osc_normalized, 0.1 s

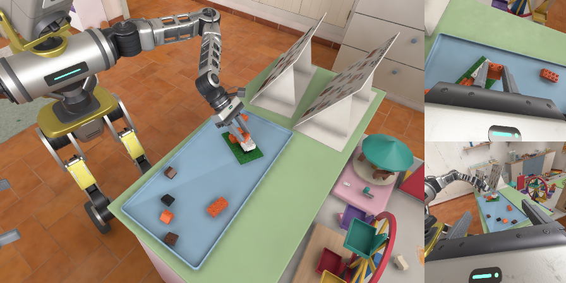R 456 -239 343, 10 98 -16, 99 -10 3, 110. L 478 366 118, 67 18 -72, 26 -97 0, 30. Base. Camera 856 -93 774, -49 42 -76, 65 76 0

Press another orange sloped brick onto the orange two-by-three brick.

[0.000, 0.000, 0.000, 0.000, 0.000, 0.000, -1.00, -0.040, 0.034, 0.008, 0.000, 0.001, -0.114, 0.62, 0.000, 0.000, 0.000]
